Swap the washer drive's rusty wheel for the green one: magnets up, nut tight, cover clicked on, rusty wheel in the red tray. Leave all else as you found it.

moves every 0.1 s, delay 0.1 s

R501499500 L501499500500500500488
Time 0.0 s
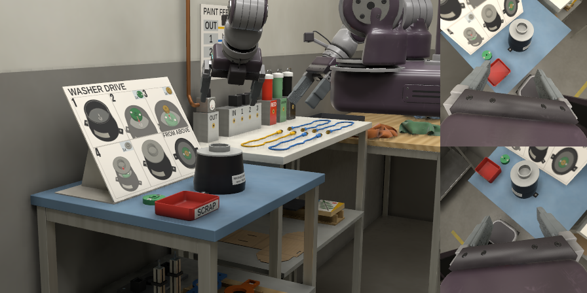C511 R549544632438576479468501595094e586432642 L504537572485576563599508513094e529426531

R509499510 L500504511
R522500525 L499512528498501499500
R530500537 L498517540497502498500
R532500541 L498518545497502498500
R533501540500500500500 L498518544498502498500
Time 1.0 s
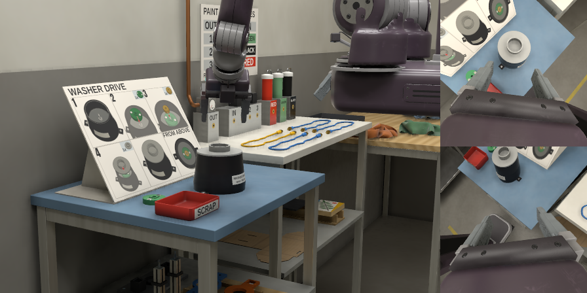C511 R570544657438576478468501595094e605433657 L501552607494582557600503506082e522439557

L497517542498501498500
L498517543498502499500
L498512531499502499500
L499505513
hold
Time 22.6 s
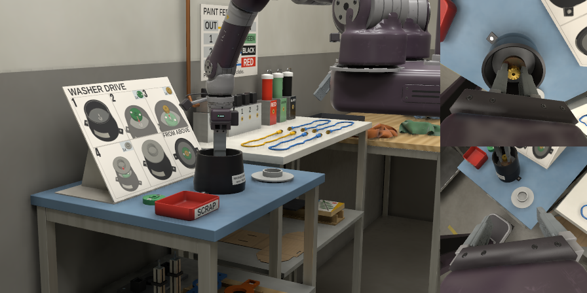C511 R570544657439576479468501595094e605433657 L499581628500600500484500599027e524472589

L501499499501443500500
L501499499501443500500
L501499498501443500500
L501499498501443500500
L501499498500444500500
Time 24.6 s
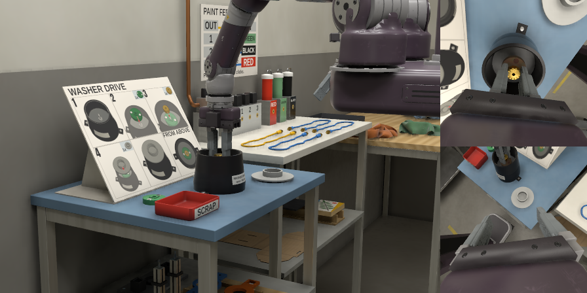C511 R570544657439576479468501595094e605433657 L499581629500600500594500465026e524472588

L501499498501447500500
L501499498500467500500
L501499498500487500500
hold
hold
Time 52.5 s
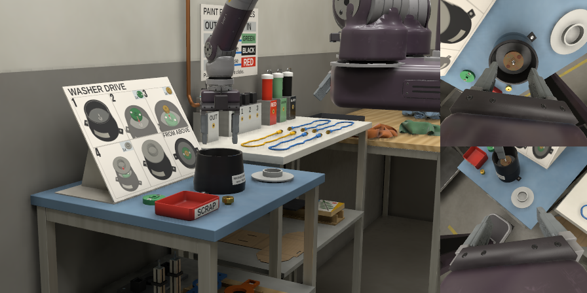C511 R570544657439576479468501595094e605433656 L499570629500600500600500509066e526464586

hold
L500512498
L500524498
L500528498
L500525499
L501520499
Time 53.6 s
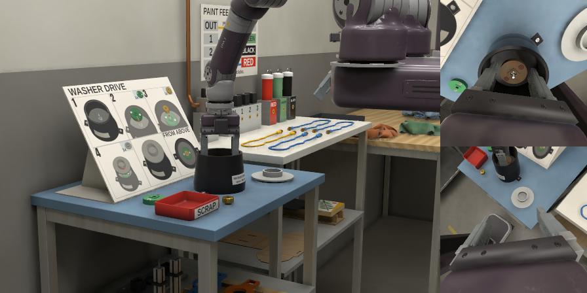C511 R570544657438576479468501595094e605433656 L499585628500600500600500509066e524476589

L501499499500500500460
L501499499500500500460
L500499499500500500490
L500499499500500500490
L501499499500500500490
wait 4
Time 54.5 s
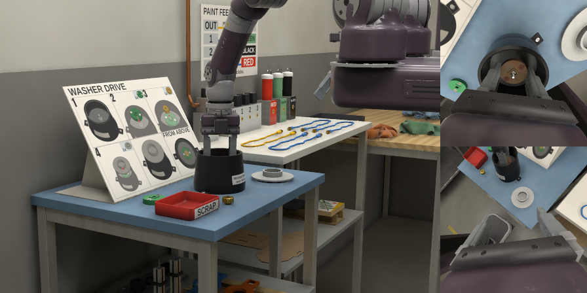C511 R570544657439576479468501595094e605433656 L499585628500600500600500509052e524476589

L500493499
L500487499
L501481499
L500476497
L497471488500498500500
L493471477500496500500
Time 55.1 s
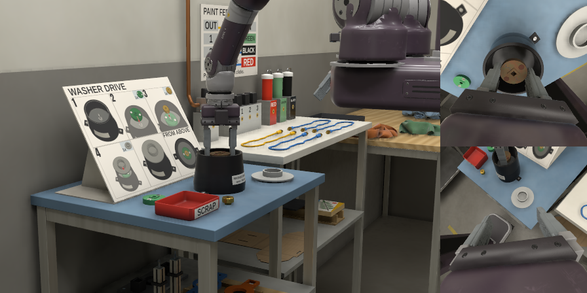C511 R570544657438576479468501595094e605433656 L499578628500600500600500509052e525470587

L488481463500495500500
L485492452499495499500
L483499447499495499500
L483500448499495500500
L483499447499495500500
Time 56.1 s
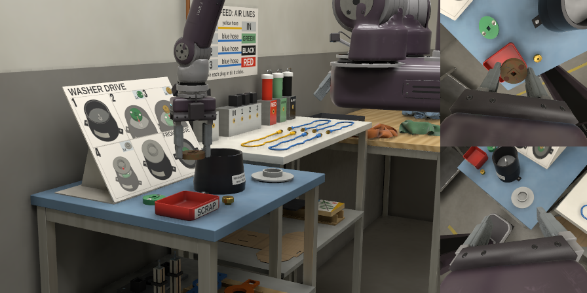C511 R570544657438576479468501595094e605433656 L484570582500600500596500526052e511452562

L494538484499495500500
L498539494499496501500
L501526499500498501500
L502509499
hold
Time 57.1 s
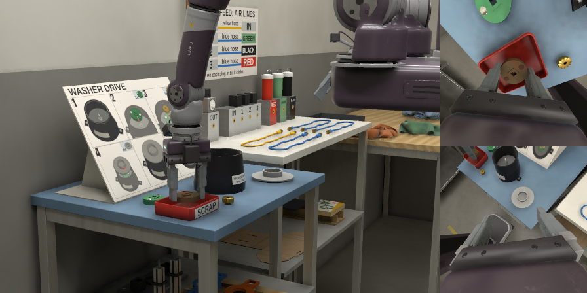C511 R570544657439576479468501595094e605433656 L482593575500600500594500533052e503471562

L501508499
L501502499501500500500
hold
hold
hold
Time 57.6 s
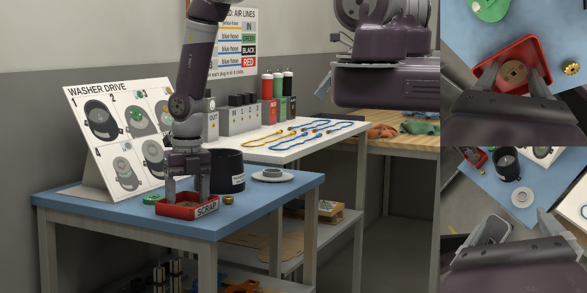C511 R570544657438576479468501595094e605433656 L482598575500600500594500534064e502475562

L500484499
L499470501500501500510
L489473510500506500500
L478486521500511500500
L469494529500514500500
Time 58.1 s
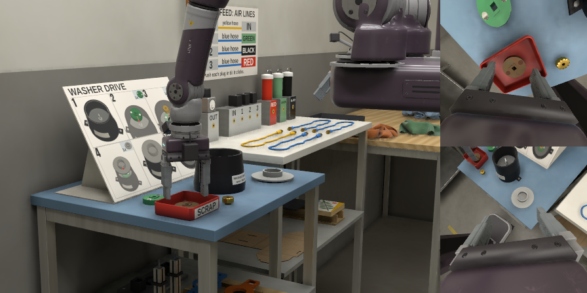C511 R570544657438576479468501595094e605433656 L480590577500600500595500531074e504468562

L467498531500514500500
L467499532500514500500
L469498530500513500500
L481498518501508501500
L493499506501503501500
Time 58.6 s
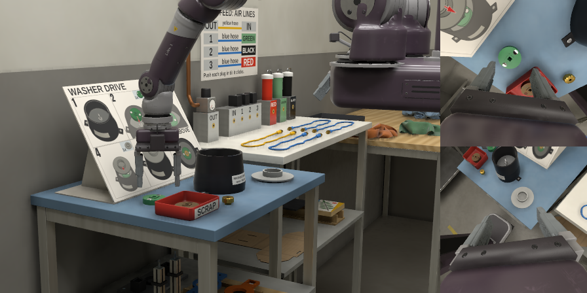C511 R570544657439576479468501595094e605433656 L463588593501600499600499506074e501480567

hold
L501499498
L501501498500500500492
L501514498
L501526498
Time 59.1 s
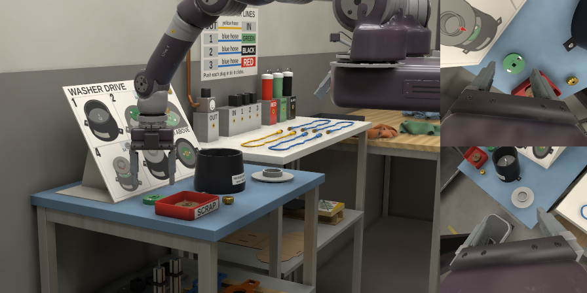C511 R570544657438576479468501595094e605433656 L461589595500600500600500503067e501482567

L501525498
L501517498
L501508499
hold
hold
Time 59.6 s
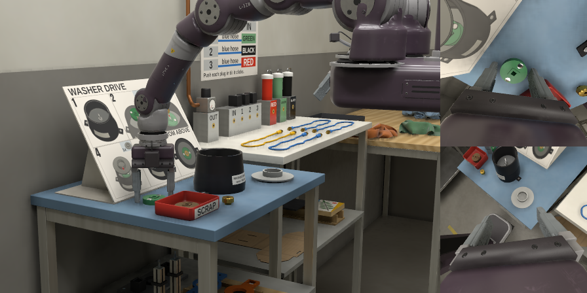C511 R570544657439576479468501595094e605433656 L461599594501600499600500503066e501491567

L500499499501500501460
L500499498501500500460
L500499498500500500460
L501499499500500500490
L501499499500500500490
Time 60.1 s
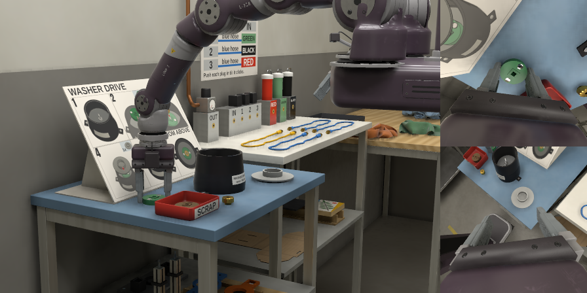C511 R570544657439576479468501595094e605433656 L461599594500600500600500503053e501491567

L501499499500500500490
hold
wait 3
L500478499500501500500
L500457499
L502448500500501500500
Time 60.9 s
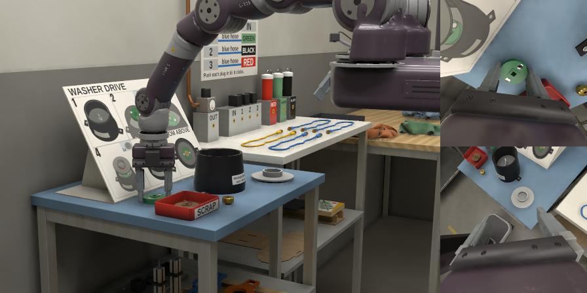C511 R570544657439576479468501595094e605433656 L461596594500600500600500503053e501488567

L506450503
L514455511500502499500
L523464519
L531477526499502499500
L536490530
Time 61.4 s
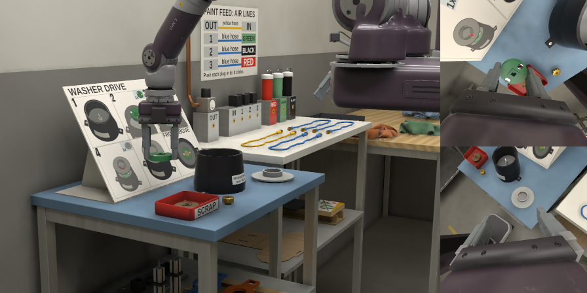C511 R570544657439576479468501595094e605433656 L466572599499600500600501500053e506466569

L538496532500502500500
L539498533
L539499532501501499500
L538500532501501499500
L536502531501502500500
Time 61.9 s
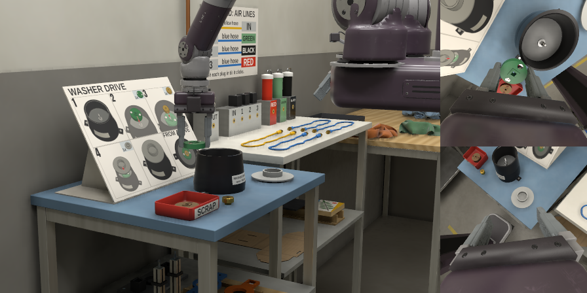C511 R570544657439576479468501595094e605433656 L486570617500600499600500498053e518463579

L533506528
L522514517
L509519506500501499500
L502514499
L500505498501500500500
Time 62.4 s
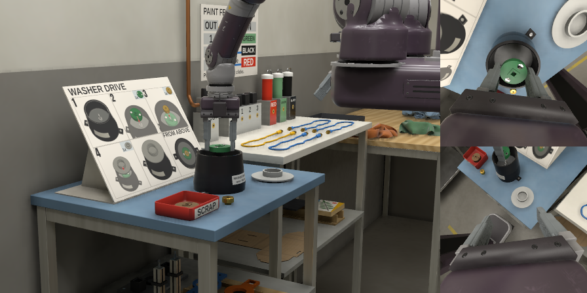C511 R570544657438576479468501595094e605433656 L499576629500600499600500495053e525469587

hold
hold
hold
hold
L500501499
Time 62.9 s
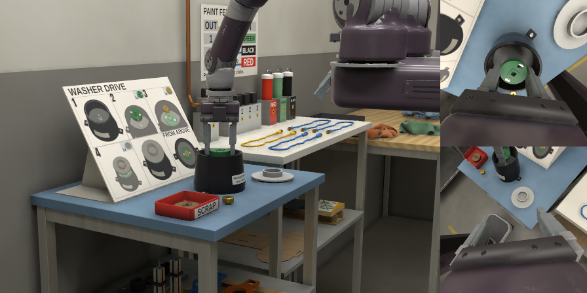C511 R570544657438576479468501595094e605433656 L499577628500600500600500495053e525470587

L499504499500501500500
L500509499
L500512499
L500510499
L501508499
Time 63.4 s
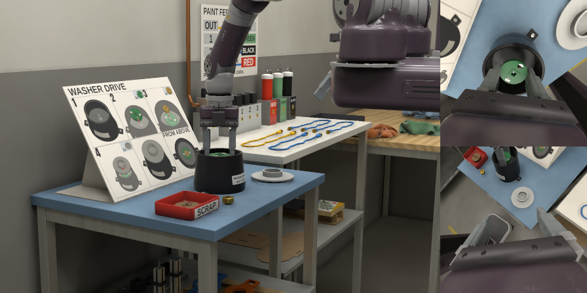C511 R570544657439576479468501595094e605433656 L499581629500600500600500494053e525473588

L501508499
L501508499
L500505499
L500501499
hold
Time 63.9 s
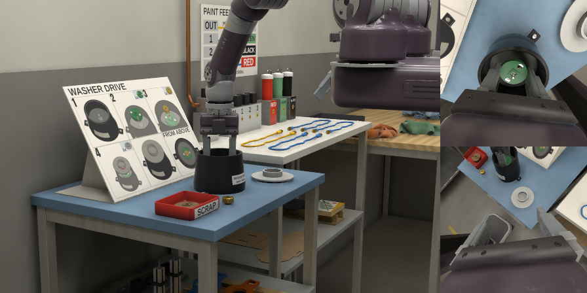C511 R570544657438576479468501595094e605433656 L499585629500600500600500494053e524477588

hold
L500501499500500500511
hold
hold
hold
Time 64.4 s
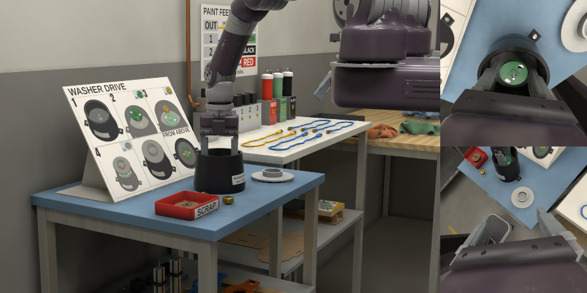C511 R570544657439576479468501595094e605433656 L499586629500600500600500494064e524478588

L501490498
L501474498
L501463494500499500484
L503463485500498500500
L504473472500498500500
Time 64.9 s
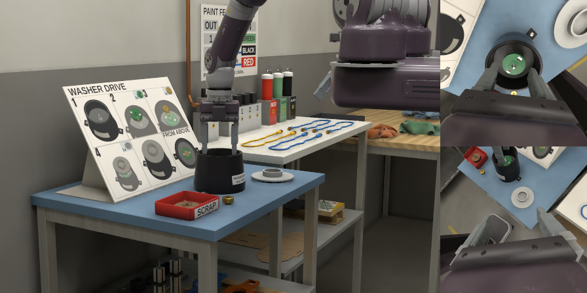C511 R570544657438576479468501595094e605433656 L499575627500600500600500495050e525469587

L505486459500497500500
L507496451499497499500
L507500449499498499500
L507502450499498500500
L507506451499497500500
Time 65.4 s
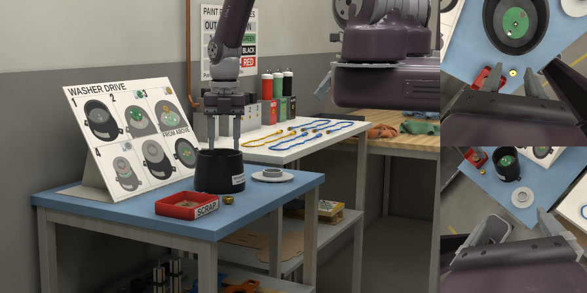C511 R570544657439576479468501595094e605433656 L502570605500600501600500499048e525454577

L506515459499497500500
L504528473499497500500
L503536486
L501539494500498500500
L500531498
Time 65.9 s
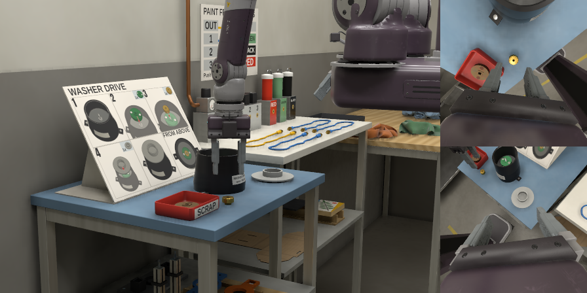C511 R570544657438576479468501595094e605433656 L504583591500600500600500504048e520458574

L500514499
L501502499
hold
L501499498
hold
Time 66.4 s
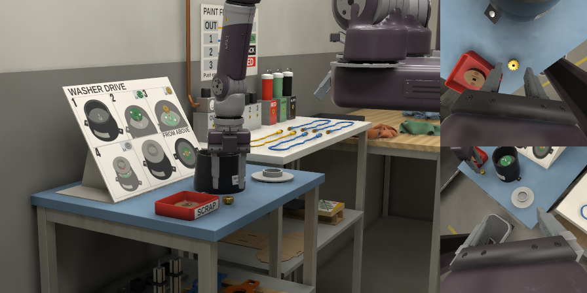C511 R570544657438576479468501595094e605433656 L504589591500600500600500505048e519465575

hold
L499499499500499500500
L500499498
hold
hold
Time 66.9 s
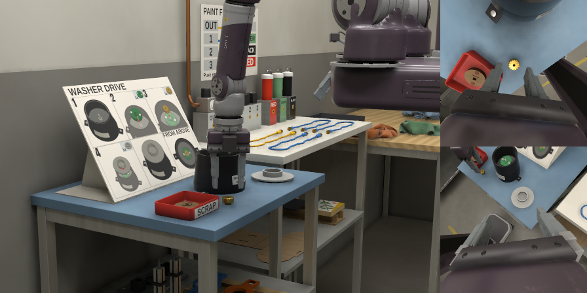C511 R570544657439576479468501595094e605433656 L504589591500600500600500506048e518465575

hold
L500512500500500500492
L500523500
L500523500
L500516499
L501508499
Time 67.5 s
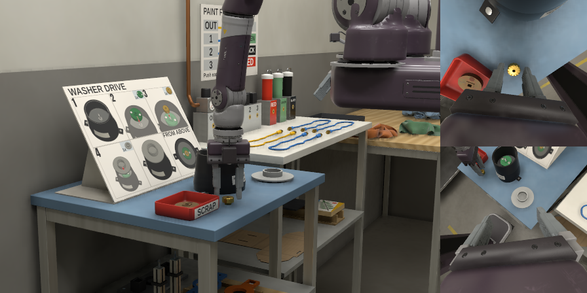C511 R570544657439576479468501595094e605433656 L504596591500600499600500506040e517472577

hold
hold
L500499499501500500460
L500499499
hold
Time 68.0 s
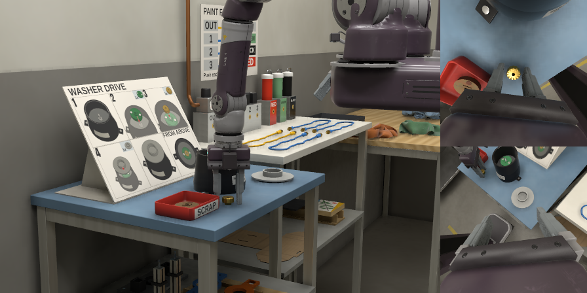C511 R570544657438576479468501595094e605433656 L504598591500600500600500506034e517474577

hold
hold
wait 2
L500476499500499500500
L500453499500497500500
L500442503500496500500
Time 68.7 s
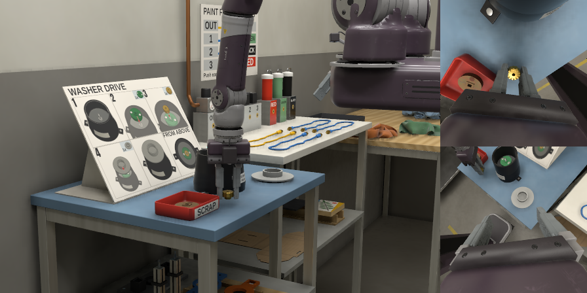C511 R570544657439576479468501595094e605433656 L504592591499600501600501507026e517471576

L500446510499496499500
L497457525499496499500
L494471540499496499500
L493484551500496500500
L493494555501496500500
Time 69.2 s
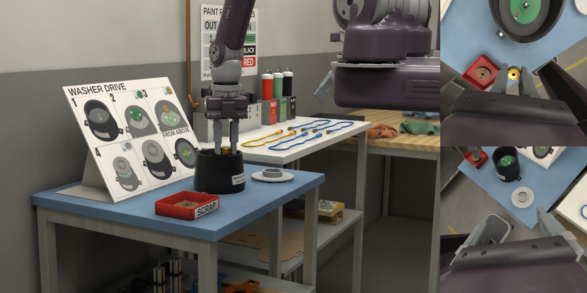C511 R570544657438576479468501595094e605433656 L502570604500600499599500515026e524453575

L493499555501497500500
L493503551501497500500
L496513534501497501500
L499521515502497501500
L500516503
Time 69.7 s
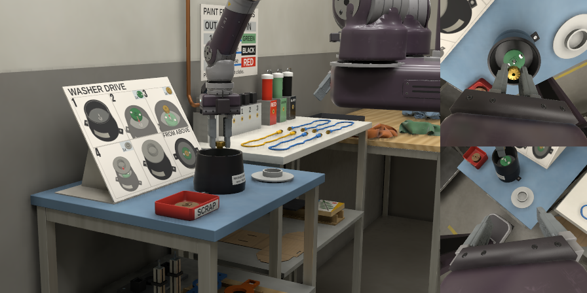C511 R570544657439576479468501595094e605433656 L499574628500600499598500520026e525466586

hold
hold
L500499499500500500500
hold
hold
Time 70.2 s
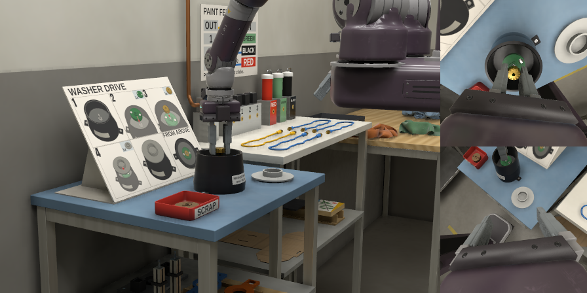C511 R570544657438576479468501595094e605433656 L499577628500600500598500521026e525470587

L500500499
L500502499
L500504499
L500505499
L501506499
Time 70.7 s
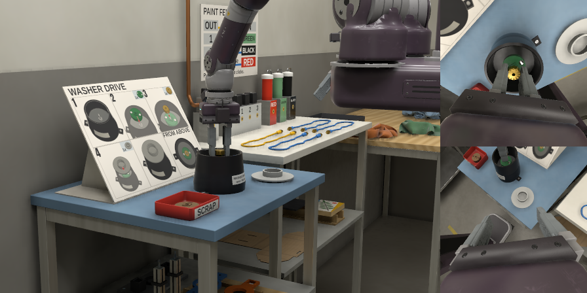C511 R570544657439576479468501595094e605433656 L499578629500600500598500521026e525471587

L500507499500504500500
L500503499500523500500
L500501499500543500500
L500501499500553500500
L500501499500555500500
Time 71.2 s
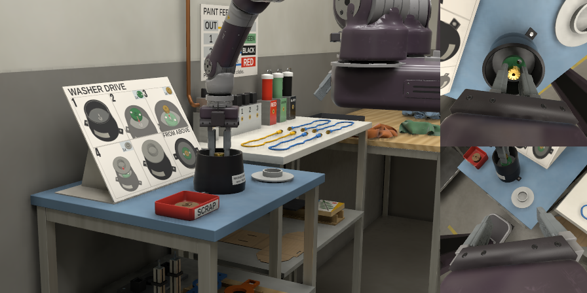C511 R570544657438576479468501595094e605433656 L499580629500600500598500480026e525473588

L500501499500556500500
L500501499500555500500
L500501499500556500500
L500501499500556500500
L500501499500556500500
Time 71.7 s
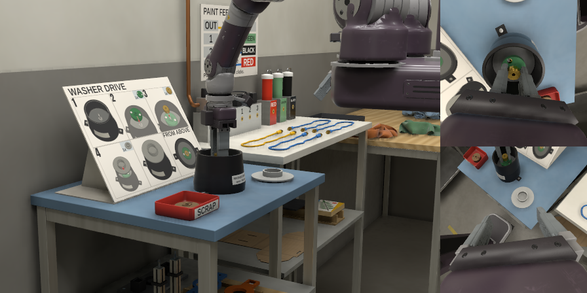C511 R570544657438576479468501595094e605433656 L499580628500600500534500406026e525473588

L500501499500556500500
L500501499500556500500
L500501499500555500500
L500501499500556500500
L500501499500556500500
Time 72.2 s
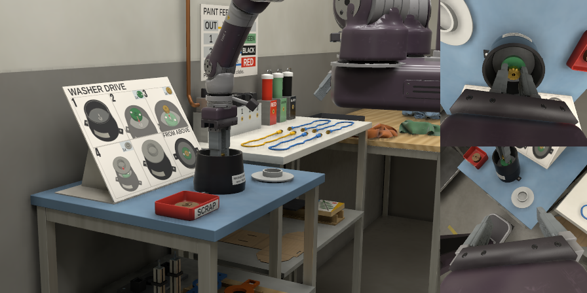C511 R570544657438576479468501595094e605433656 L499580628500600500437500422026e525473587

L500501499500556500500
L500501499500556500500
L500501499500555501500
L500501499500555501500
L500501499500556500500
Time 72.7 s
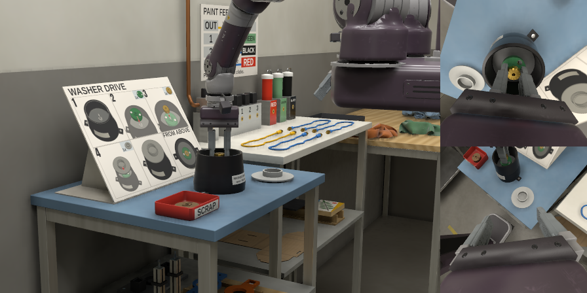C511 R570544657438576479468501595094e605433656 L499580628500600500401500513026e525473587

L500501499500556500500
L500501499500556501500
L500501499500555501500
L500501499500555500500
L500501499500555500500
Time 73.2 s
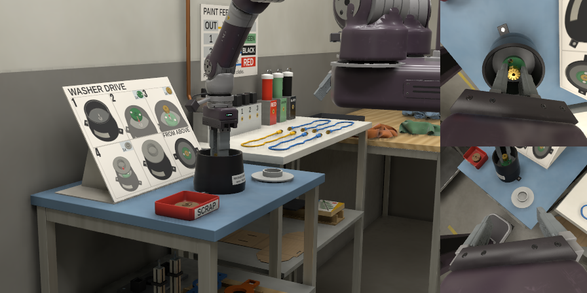C511 R570544657438576479468501595094e605433656 L499580628500600500460500592026e525473587

L500501499500555501500
L500501499500556500500
L500501499500556500500
L500501499500552500500
L500501499500533500500
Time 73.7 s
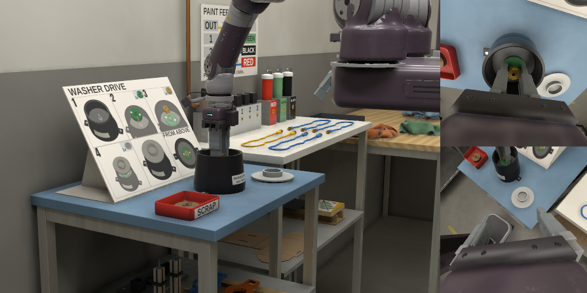C511 R570544657438576479468501595094e605433656 L499580628500600500557500582026e525474587

hold
L500501499500502500500
hold
hold
L500501499500500500512
hold
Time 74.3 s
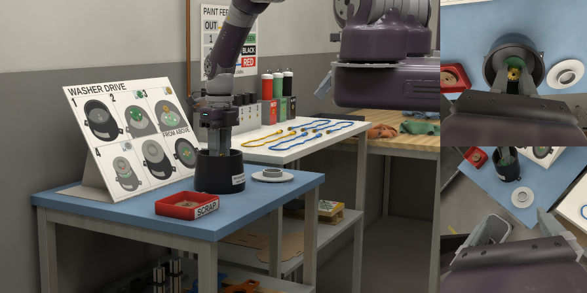C511 R570544657438576479468501595094e605433656 L499580629500600500572500570026e525474587

hold
hold
L501498498500496500500
L501498498500477500500
L501499499500457500500
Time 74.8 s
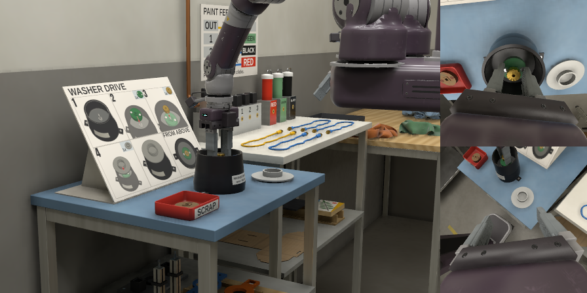C511 R570544657439576479468501595094e605433656 L499581629500600500570500571038e525474587

L500499499500448501500
L500499499500446501500
L501499499501446500500
L501499499501445500500
L500499498500445500500
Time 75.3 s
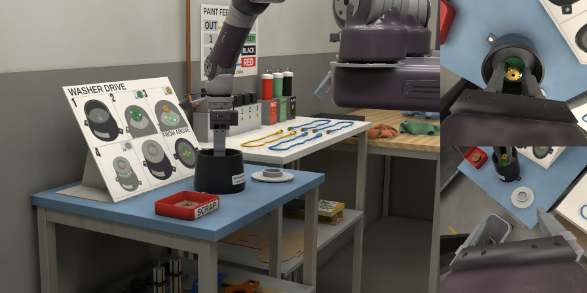C511 R570544657439576479468501595094e605433656 L499581629500600500488500599038e525474587

L500499498500446500500
L500499499500446500500
L501499499500446500500
L501499499500445500500
L501498499500446500500
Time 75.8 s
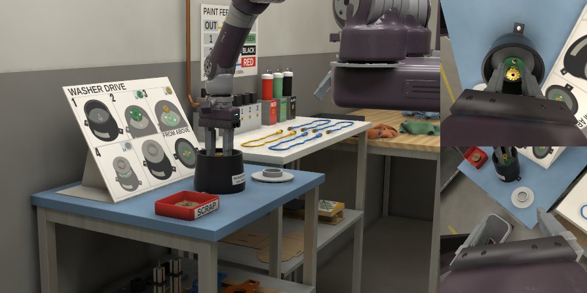C511 R570544657439576479468501595094e605433656 L499581629500600500409500542038e525474587

L500498499501445500500
L500499499501446500500
L500499498500446500500
L501499498500446500500
L501499499500446500500
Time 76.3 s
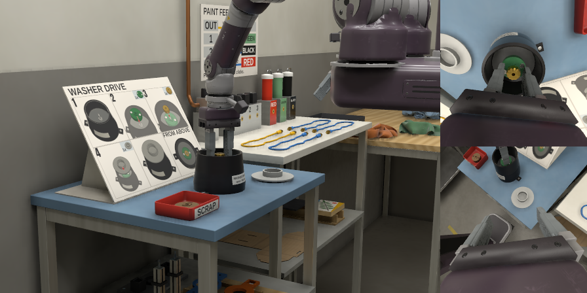C511 R570544657439576479468501595094e605433656 L499581629500600500416500446038e525474587

L501499499501446500500
L500499499501445500500
L500499499501446500500
L501499499500445500500
L501499499500445500500
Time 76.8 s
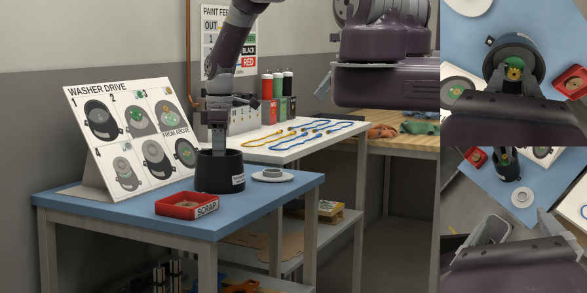C511 R570544657439576479468501595094e605433656 L499581629500600500500500400038e525474587

L500499499501445500500
L500499498501446500500
L500499498500446500500
L501499499500449500500
L501499499500468500500
